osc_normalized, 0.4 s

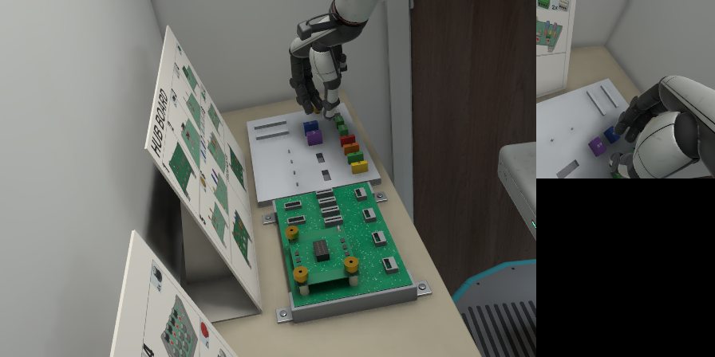R 525 -113 74, 1 2 -100, 54 -84 -1, 26, tips 21 43 177, 34 90 178, 9 90 178, -14 57 94, -30 56 85. Camera 528 809 561, 11 -82 -57, -99 -2 -17

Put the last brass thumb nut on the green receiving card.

[0.016, -0.445, -0.108, 0.008, 0.018, -0.315, 0.62, 0.000, 0.000, 0.000, 0.000, 0.000, 0.000, 0.000, 0.000, 0.000, 0.000, 0.000, 0.000, 0.000, 0.000, 0.000]
